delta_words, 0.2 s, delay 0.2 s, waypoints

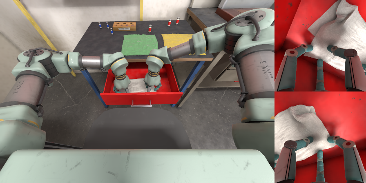R 81 515 370, -1 100 0, 60 0 -80, 46, tips 0 -30 147, 27 16 147, -27 15 147. L -91 515 351, 0 100 0, 39 0 92, 46, tips 0 31 146, 27 -15 147, -27 -16 147. Base. Head 0 55. Camera 1189, -1 82 57, 100 1 0

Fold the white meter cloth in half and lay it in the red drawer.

R right 1 down 1 near 1 tipaway 0 close 20t500512500i489494500m511494500 L down 1 cw 1 close 21t500487500i490506500m511507500 B500501500
